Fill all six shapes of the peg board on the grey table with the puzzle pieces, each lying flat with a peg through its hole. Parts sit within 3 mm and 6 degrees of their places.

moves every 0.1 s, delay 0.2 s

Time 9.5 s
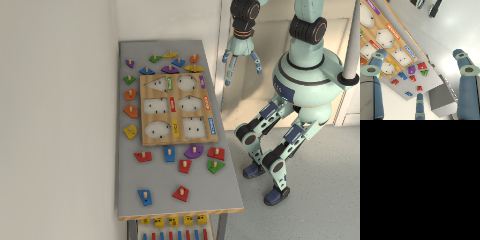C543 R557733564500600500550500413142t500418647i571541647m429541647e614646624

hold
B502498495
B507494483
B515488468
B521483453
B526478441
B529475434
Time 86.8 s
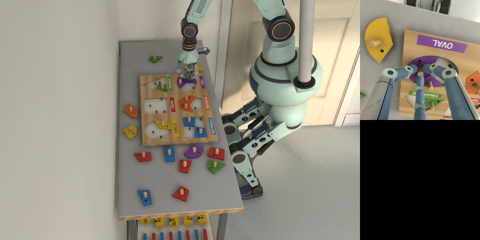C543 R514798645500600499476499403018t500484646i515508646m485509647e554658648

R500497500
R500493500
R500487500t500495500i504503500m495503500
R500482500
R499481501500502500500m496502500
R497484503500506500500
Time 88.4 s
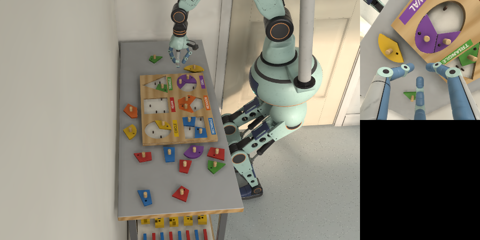C543 R501788659499600499403499477029t500478646i519512646m480511647e555657655

R482500521500545501500
R482501521500545500500
R482500520500544500500
R482500520500544500500
R483500520500544500500
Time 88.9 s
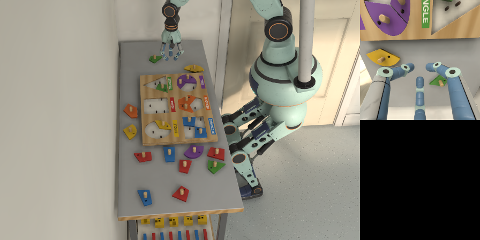C543 R492789671499600499419500558029t500478646i519512646m480511647e549662659

R483500520500544500500
R482500520500545500500
R482500520500545500500
R484501519500541500500
R486500517500536500500
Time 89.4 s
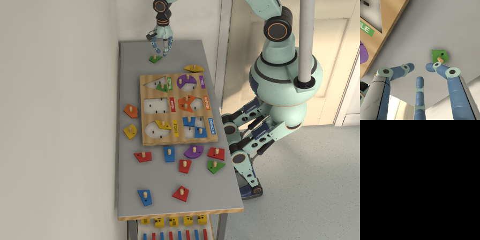C543 R483788682500600499490501599029t500478646i519512646m480511647e544668665

R489500513500528500500
R493500508501518501500
R496500504501509501500
R498499502500504500500
hold
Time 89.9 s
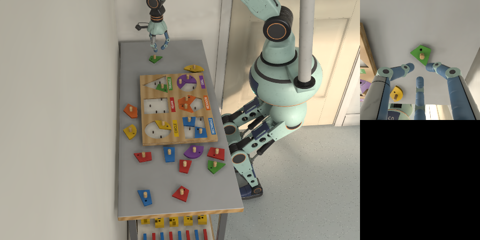C543 R477789689500600500541500591029t500478646i519512646m480511647e541671668

hold
hold
R497508499
R493516499
R492519499
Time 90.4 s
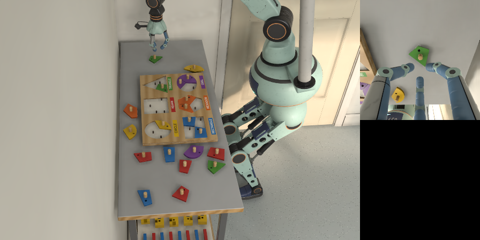C543 R476791690500600499543500590029t500478646i519512646m480511647e540672668

R493517500t500504500i497498500m504498500
R496517500t500502499i496498498m504498498
R499516500t500503500i497498500m503498500
R500512500t500502500i498498499m503498499
R500508499t500502501i499499501m502499501
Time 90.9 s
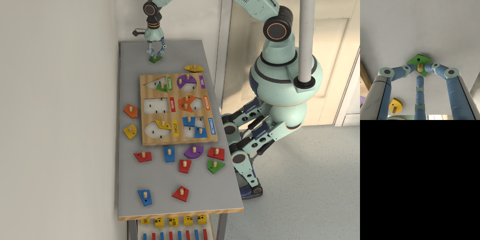C543 R473800690500600499543500590022t500481646i516510646m484509646e535679669

Rt500504501i497498501m503498501
Rm503498501
R500500501501500500500t500505500i496498500m504498500
Rt500506500i495497500m505497500
R500500500t500506500m505497500
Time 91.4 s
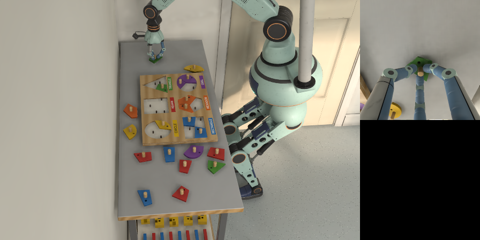C543 R473802690500600500543500590012t500486647i513507647m488507647e534680669

Rt500501499i499499499m502499499
Rt500504497i495497496m506497496
R500500500t500506496i492496495m508495495
R500495500m507496496
R500490500i493496497
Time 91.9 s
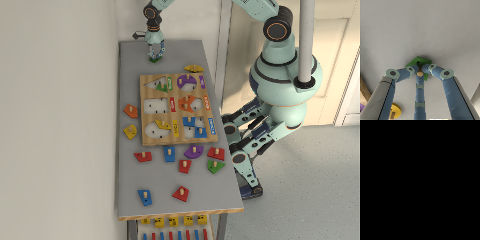C543 R473801690500600500543500590009t500488646i511506646m490506647e534680669

R500484500
R501480499500499500500
R502478494500497500500
R503481487500495500500
R506485475500490500500
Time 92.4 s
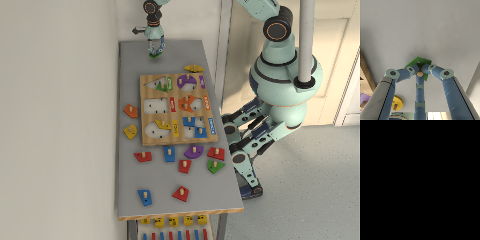C543 R473793689500600500541500591009t500488646i511506646m490506647e538675668

R509491464500485499500
R511495452500480499500
R513499445499477500500
R514500442499476500500
R514500442500476500500
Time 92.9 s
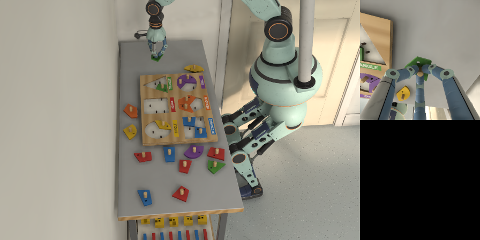C543 R478788667500600500512500599009t500488646i511506646m490506647e543668658

R512501449500478500500
R510504459499482499500
R507509470499488499500
R505513482499493500500
R502512492
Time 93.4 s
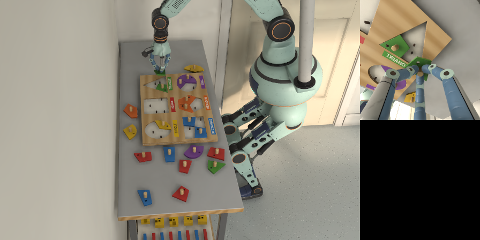C543 R483790642500600500476499597009t500488646i511506646m490506647e545666647

R501509498500499500500
R500504500
hold
hold
hold
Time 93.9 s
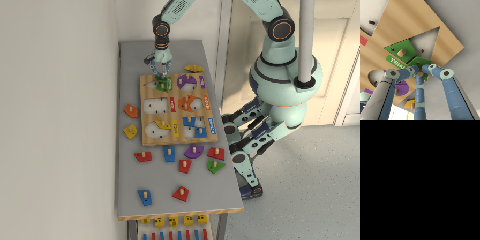C543 R484794640500600500473500596009t500488646i511506646m490506647e543668646

R500502500500502500500
R500503501500504500500
R500505501
R500506500
R500506500
R500505500
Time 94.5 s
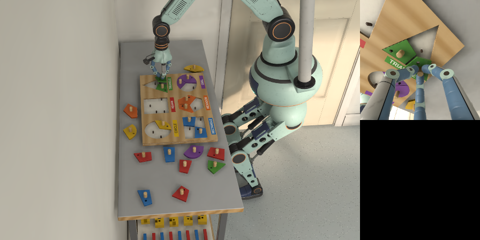C543 R484795640500600500476500597009t500488646i511506646m490506647e542669646

R500504500
R500504500
R500504500
R501503500
R501502500
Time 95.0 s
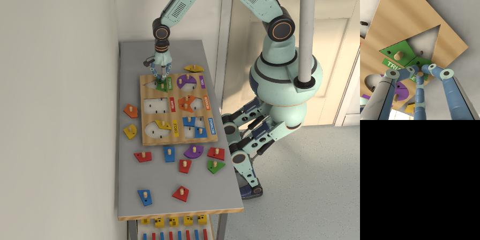C543 R484798640500600500476500597009t500488646i511506646m490506647e541670646

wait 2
Rt500503498i494498497m505496497
Rt500501499i498499499m502499499
Rt500499500i501501500m499501500
Rt500497500i503502500m497502500
Rt500496500i504502500m496502500
hold
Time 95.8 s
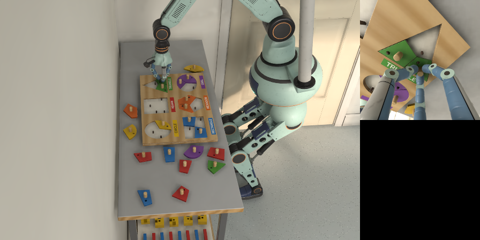C543 R484799640500600500476500597013t500486646i514508647m488507647e541670646

Rt500498500i501501500m497501500
Rt500499500m498501500
R499499500t500499500
R499495500
R500489500t500495500i504502500m496503500
R501483500t500495500
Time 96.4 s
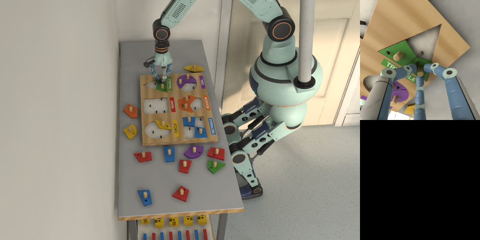C543 R484798640500600500476500597020t500482646i515509647m484509647e541670646

R501480500
R504482497i502501500
R510486492500501500500m499500500
R520493484500502500500
R529498476500502500500
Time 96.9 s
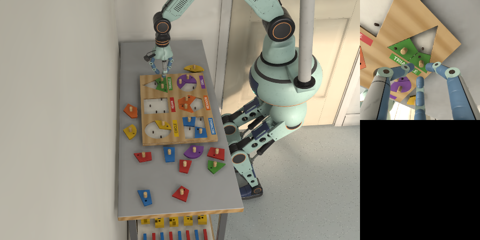C543 R486789639499600500477500597029t500478646i520511647m481512647e547664646

R537500469500502499500
R542500465500503499500
R545500464500504499500
R546500463499504500500
R545500464499503500500
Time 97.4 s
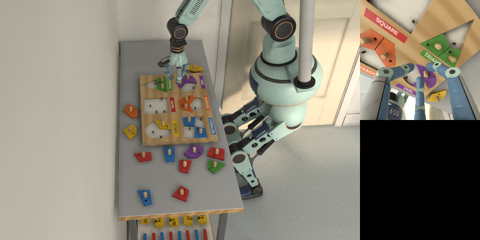C543 R506788622500600501482499598029t500478646i520511647m480511647e557657639

R544500464499503499500
R538500468499503499500
R532500474499502499500
R523500482499502499500
R514500489
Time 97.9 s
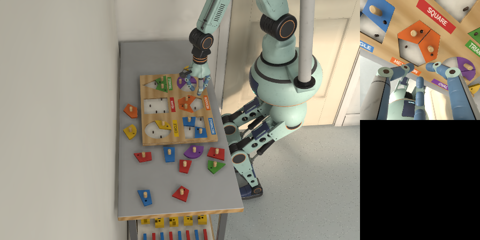C543 R528788603499600500487500599029t500478646i520511647m480511647e566653633

R506500495
hold
hold
hold
hold
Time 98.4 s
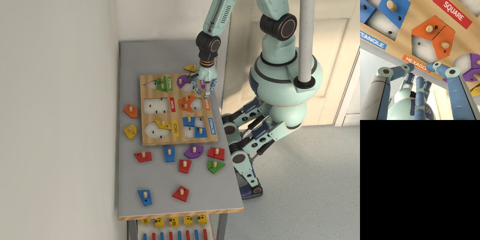C543 R531788600500600500488500599029t500478646i520511647m480511647e567653632

B500501500
B500503500
R500500499 B500507500
B500511500
B499515500
B499518499
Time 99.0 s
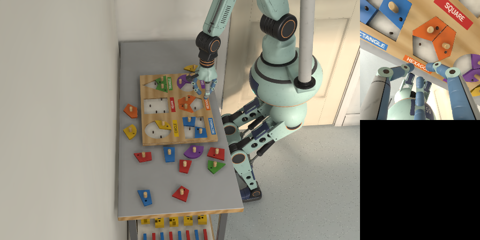C543 R531788598500600499488501599029t500478646i520511647m480511647e567653630

B500521499
B500524499
B500527500
B499529499
B499532499
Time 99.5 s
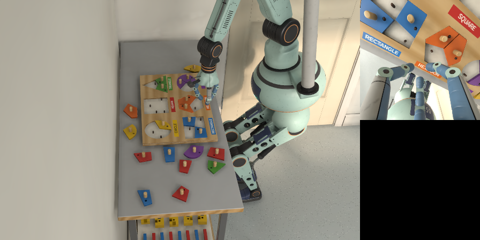C543 R533788587500600499489501599029t500478646i520511647m480511647e568653618

B500534499
B500535499
B499537499
B499538499
B500538499
